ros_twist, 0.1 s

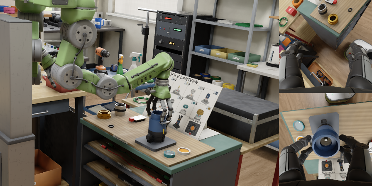R 491 -270 156, 1 1 -100, 8 100 1, 73, tips 18 -44 147, 18 45 147, -18 45 146, -18 -44 147. L 340 348 201, 52 -37 -77, -76 -62 -22, 126, tips 18 74 147, 18 -74 147, -18 -74 147, -18 74 147. Base. Camera -718 -1423 744, 65 70 -28, 74 -66 8

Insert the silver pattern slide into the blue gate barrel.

right_twist: {linear: {x: -0.001, y: 0.000, z: 0.100}, angular: {x: 0.00, y: 0.00, z: 0.00}}
right_gripper: {position: 0.070}
right_thumb: {thumb_x: 0.000, thumb_y: 0.028, thumb_z: 0.000}
right_index: {index_x: 0.000, index_y: -0.026, index_z: 0.001}
right_middle: {middle_x: 0.000, middle_y: -0.026, middle_z: 0.000}
right_ring: {ring_x: 0.000, ring_y: 0.031, ring_z: 0.000}
left_twist: {linear: {x: 0.000, y: 0.000, z: 0.000}, angular: {x: 0.00, y: 0.00, z: 0.00}}
left_gripper: {position: 0.126}
left_thumb: {thumb_x: 0.000, thumb_y: 0.000, thumb_z: 0.000}
left_index: {index_x: 0.000, index_y: 0.000, index_z: 0.000}
left_middle: {middle_x: 0.000, middle_y: 0.000, middle_z: 0.000}
left_ring: {ring_x: 0.000, ring_y: 0.000, ring_z: 0.000}
cmd_vel: {linear: {x: 0.000, y: 0.000}, angular: {z: 0.00}}
